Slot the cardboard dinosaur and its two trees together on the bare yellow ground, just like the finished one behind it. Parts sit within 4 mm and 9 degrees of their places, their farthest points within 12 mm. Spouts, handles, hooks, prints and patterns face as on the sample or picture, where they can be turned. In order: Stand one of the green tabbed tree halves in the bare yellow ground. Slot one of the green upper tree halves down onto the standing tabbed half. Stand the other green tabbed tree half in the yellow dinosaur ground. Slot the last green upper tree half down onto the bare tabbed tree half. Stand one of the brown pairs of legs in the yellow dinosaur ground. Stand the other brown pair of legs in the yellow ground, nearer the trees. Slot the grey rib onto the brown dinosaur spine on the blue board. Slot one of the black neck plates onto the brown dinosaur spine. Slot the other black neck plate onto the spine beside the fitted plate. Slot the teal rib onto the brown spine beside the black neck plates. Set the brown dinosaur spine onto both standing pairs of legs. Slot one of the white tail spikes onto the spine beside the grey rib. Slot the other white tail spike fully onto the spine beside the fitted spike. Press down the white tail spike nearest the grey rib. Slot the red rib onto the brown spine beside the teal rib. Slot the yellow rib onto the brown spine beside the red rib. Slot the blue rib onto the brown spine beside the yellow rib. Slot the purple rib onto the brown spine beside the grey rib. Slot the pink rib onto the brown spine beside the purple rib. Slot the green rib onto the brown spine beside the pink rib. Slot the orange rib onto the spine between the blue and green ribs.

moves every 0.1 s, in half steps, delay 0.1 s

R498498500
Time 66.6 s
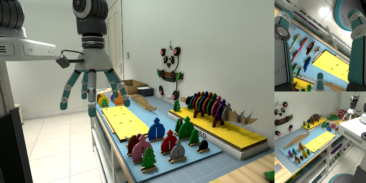C513 R465531356500600500488500599158t500410647i585472647m553573647r447573647l415472647e413385383

Ri502499499l498499499
Ri510497495l490497495
Ri519494489l481494489
Ri518494489l482494489
Ri516495489l484495489
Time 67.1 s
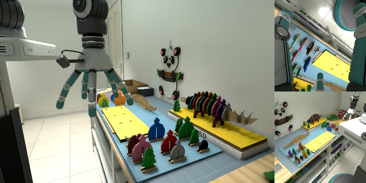C513 R465531356500600500488500599158t500410647i598468640m553573647r447573647l402468640e413385383

Ri512496491l488496491
hold
hold
R498492500
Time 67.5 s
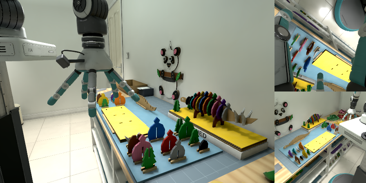C513 R465531356500600500488500599158t500410647i612463629m553573647r447573647l388463629e413385383

R498464500t500504500m498497500r502497500
R496434500t500507500m496494500r504494500
R496420500t500510500m494492500r506492500
R498420500t500510500m494492500r506492500
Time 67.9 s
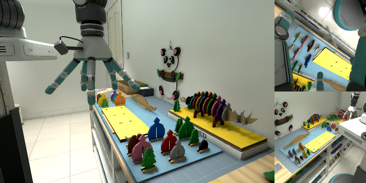C513 R465521356500600500488500599152t500416647i613463629m550568647r450568647l387463629e408381385

R500420500t500509500m494492500r506492500
R500420500t500507500m494491500r506491500
R498420500t500505500m494491500r506491500
R496426500t500505500m494491500r506491500
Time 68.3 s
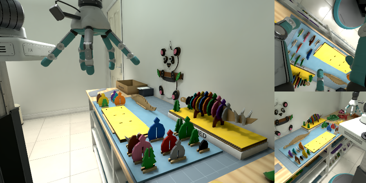C513 R465504356500600500488500599128t500427647i613463629m542558647r458558647l387463629e398375391

R496454500t500506500m494491500r506491500
Rt500507500m493491500r507491500
Rt500508500m493491500r507491500
Rt500508500m493491500r507491500
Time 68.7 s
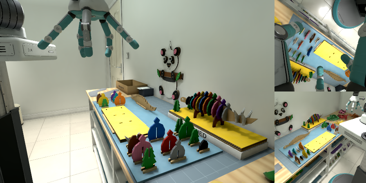C513 R465496357500600500488500599105t500434647i613463629m535547647r465547647l387463629e392372393

Rt500508500m493491500r507491500
Rt500508500m493491500r507491500
Rt500509500m493490500r507490500 B501500500
Rt500510500m493490500r507490500 B507498500
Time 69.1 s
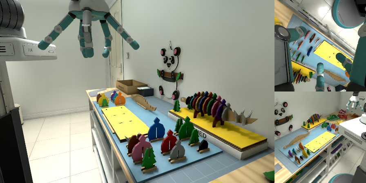C513 R465496357500600500488500599081t500445647i613463629m527537647r474537647l387463629e392372393

Rt500510500m493490500r507490500 B519495500
R504500498t500511499m493490499r507490499 B529492500
Rt500511499m493490499r507490499 B533491500
Rt500511500m493490500r507490500 B530492500
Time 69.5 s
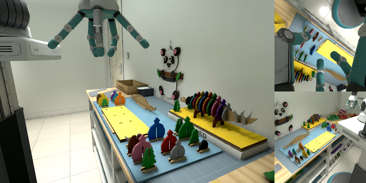C513 R474496355500600500488500599053t500457647i613463629m518525647r482525647l387463629e399372392

Rt500511500m493491500r507491500 B520495500
Rt500511500m494491500r506491500
Rt500511500m497495500r503495500
Rt500511500m497496500r503496500
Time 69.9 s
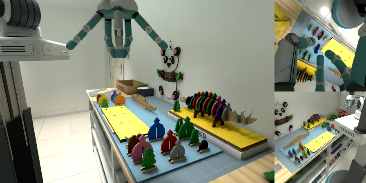C513 R482496354500600500488500599027t500471647i613463629m511515647r489515647l387463629e409372391

Rt500511500
Rt500503498m497496498r503496498
Rt500500499m499500499r501500499
Rt500502501
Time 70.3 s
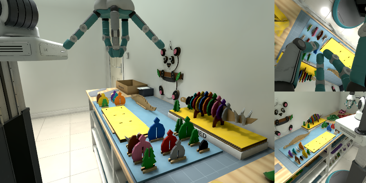C513 R481496354500600500488500599015t500481646i613463629m508511646r492511646l387463629e408372391

Rt500503500m499499499r501499499
Rt500509496i497501503m495493496r505493496l503501503
Rt500499500i497501502m501501501r499501501l503501502
R498500500t500499501i500500499m501501501r499501501l500500499
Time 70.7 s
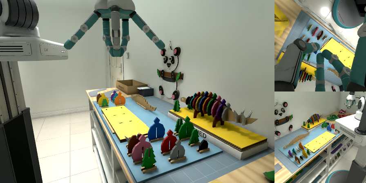C513 R481496354500600500488500599007t500486644i612464630m507508645r493508645l388464630e408372391

R498508500t500502499i500500499m499499499r501499499l500500499e500510500
R498522500t500509496i499500501m495494496r505494496l501500501e500524500
R498534500t500508496i496501503m496495496r504495496l504501503e500536500
R498544500t500503499i495502504m497498498r503498498l505502504e502542498
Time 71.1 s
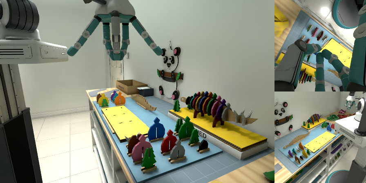C513 R481500354500600500488500599003t500490643i607465635m507507644r493507644l393465635e409375391

R498550500t500494504i505499496m502506503r498506503l495499496e506544498
R498546498i508498493l492498493e504542498
R498538498i507498494l493498494e500540500
R498536500i504499496m501502501r499502501l496499496e498540500
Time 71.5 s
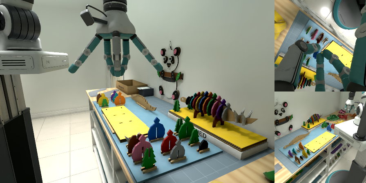C513 R481510354500600500488500599011t500486646i610465632m508511646r492511646l390465632e409384391

R498540500i504499496l496499496e500540500
R498540500i503499497l497499497e500540500
R498538500e500540500
R498536500e498540500
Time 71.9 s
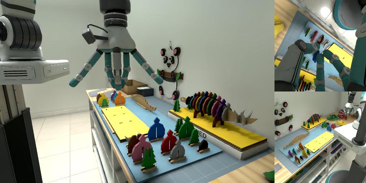C513 R481519354500600500488500599013t500485646i611464631m508512646r492512646l389464631e409393391

R498538500e498540500
R498536500e498540502
R498526500e494538504
R498512500e494524504
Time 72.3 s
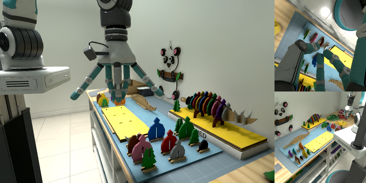C513 R481528354500600500488500599013t500485646i612464631m508512646r492512646l388464630e409402391

hold
hold
hold
hold
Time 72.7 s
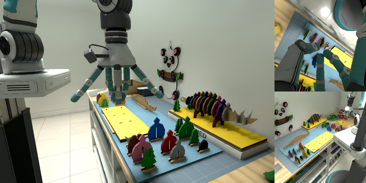C513 R481528354500600500488500599013t500485646i612464630m508512646r492512646l388464630e408405391

hold
R502496504500502500500
R508492510500506500500
R521500521500518500500
R535514533500530500500
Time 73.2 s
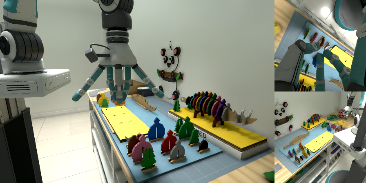C513 R482528355500600500490500599013t500485646i612464630m509512646r492512646l388464630e409405392

R547524544500544500500
R554528550500558500500
R554528552500568500500
R554528552500572498500
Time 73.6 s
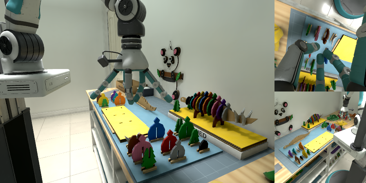C513 R492532364499600500522500597013t500485646i612464630m509512646r491512646l388464630e416408392

R552526548500576498500
R550526546500576498500
R548524546500576498500
R545524545502578498500
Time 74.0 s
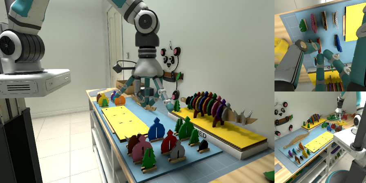C513 R504539375499600499571501570013t500485646i612464630m509512646r491512646l388464630e427413394

R545524543502578500500
R545524543500576500500
R545524545500576498500
R545522545500578498500
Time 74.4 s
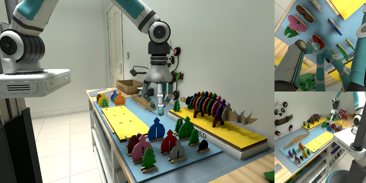C513 R515544385499600500598501519013t500485646i612464630m509512646r491512646l388464630e436419397

R547522544500578498500
R549524544500576498500
R550526546502576500500
R552528550502574500500
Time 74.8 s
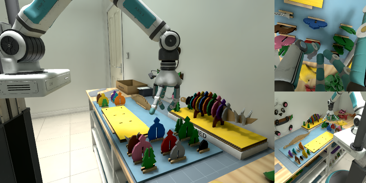C513 R526550396500600499592500462013t500485646i612464630m509512646r491512646l388464630e444426401

R556530552500572498500
R556528552500566498500
R550528546500554498500
R539526539500540498500
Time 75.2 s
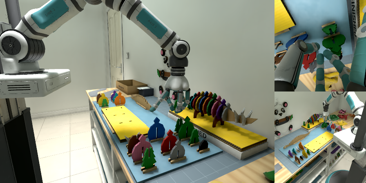C513 R538557407499600500559500419013t500485646i612464630m509512646r491512646l388464630e454437406

R523522523500524498500
R510518510502512498500
R502510502502504500500
hold
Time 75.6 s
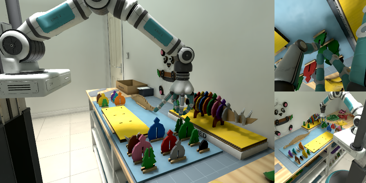C513 R544562413500600500541500409013t500485646i612464630m509512646r491512646l388464630e458445409

hold
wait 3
R498496496
hold
hold
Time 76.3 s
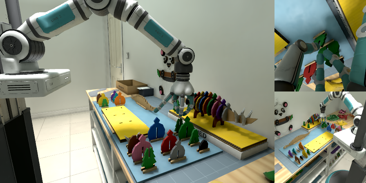C513 R545562413500600500541500409013t500485646i612464630m509512646r491512646l388464630e458445409

hold
R496500498
R496504496500500498500
R496508494
R496510496
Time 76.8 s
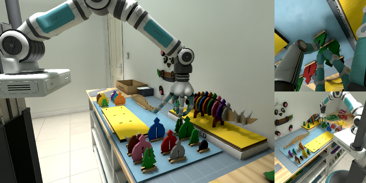C513 R544563413500600500541500409013t500485646i612464630m509512646r491512646l388464630e458445409

R496518498
R498524498
R498526498
R498522498t500501500i501499499m499499500r501499500l499499499
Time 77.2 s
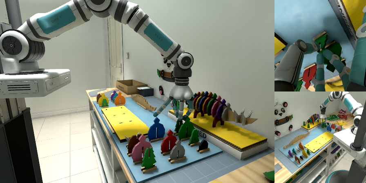C513 R544568412500600500541500409013t500485646i612464630m509512646r491512646l388464630e459447408

R498514498t500504500m497496500r503496500
R498508498
Rt500504500m497496500r503496500
Rt500504500m496495499r504495499
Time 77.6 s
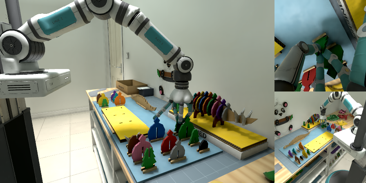C513 R544571412500600500541500409007t500489646i612463630m507509647r493509647l388463630e460449408

Rt500499500m496494501r504494501
Rt500505497m496496497r504496497
Rt500514491i498501502m492490491r508490491l502501502
Rt500522485i494502505m487485484r513485484l506502505
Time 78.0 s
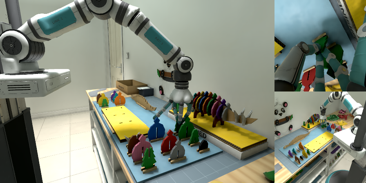C513 R544571412500600500541500409004t500488647i612463630m506507648r494506648l388463630e460449408

Rt500522484i493503506m487483484r513484484l507503506
Rt500521485i494502505m487483485r513483485l506502505
Ri494502505l506502505
Rt500520486i494502505l506502505
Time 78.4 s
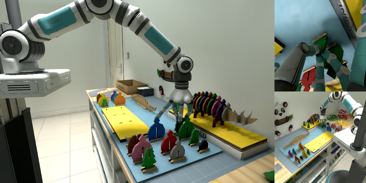C513 R544571412500600500541500409001t500491645i605466636m506506646r494506646l395466636e461449408

Ri494502504l506502504
hold
hold
R498490500i496501502l504501502
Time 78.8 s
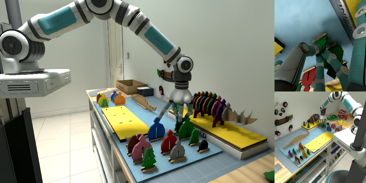C513 R544571412500600500541500409001t500491645i599468640m506506646r494506646l401468640e460449408

R498478500t500521486i495502503l505502503
R496458500
R488446504i495501502r513484486l505501502
R471444519498494500500
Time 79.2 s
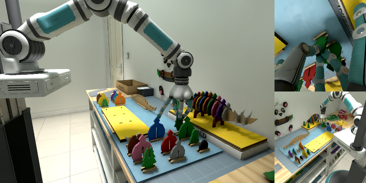C513 R544565413501600500541500409001t500491645i594470643m506507646r494507646l406470643e459446408

R451454534496486498500i497501501l503501501
R428470550496476498500i497501501l503501501
R412486561494470498500
R404498567494464496500
